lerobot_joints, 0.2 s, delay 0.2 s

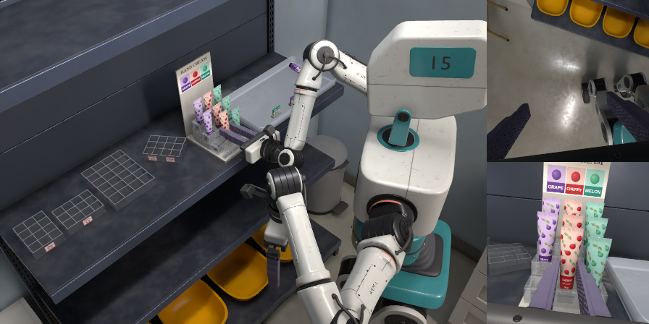R joints 123 -4 -134 110 -132 99 145, 577 -105 1068, 91 -39 -11, -40 -92 -5, 27. L joints 139 79 -98 127 -56 115 -124, 269 330 1106, 0 0 -100, 0 -100 0, 128. Torso joints 342. Base. Camera 94 974 2079, 27 -66 -70, -94 -33 -4
{"right_j1.pos": 122.6, "right_j2.pos": -4.3, "right_j3.pos": -134.0, "right_j4.pos": 110.0, "right_j5.pos": -132.2, "right_j6.pos": 98.6, "right_j7.pos": 145.0, "right_grip.pos": 21, "left_j1.pos": 139.1, "left_j2.pos": 78.5, "left_j3.pos": -97.6, "left_j4.pos": 126.8, "left_j5.pos": -55.8, "left_j6.pos": 115.3, "left_j7.pos": -124.4, "left_grip.pos": 100, "t1.pos": 341.8, "forward.pos": 0.0, "left.pos": 0.0, "turn_left.pos": 0.0}

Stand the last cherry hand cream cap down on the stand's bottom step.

{"right_j1.pos": 119.6, "right_j2.pos": -9.3, "right_j3.pos": -138.4, "right_j4.pos": 108.9, "right_j5.pos": -134.9, "right_j6.pos": 103.7, "right_j7.pos": 150.4, "right_grip.pos": 32, "left_j1.pos": 139.1, "left_j2.pos": 78.5, "left_j3.pos": -97.6, "left_j4.pos": 126.8, "left_j5.pos": -55.7, "left_j6.pos": 115.4, "left_j7.pos": -124.4, "left_grip.pos": 100, "t1.pos": 341.6, "forward.pos": 0.0, "left.pos": 0.0, "turn_left.pos": 0.0}
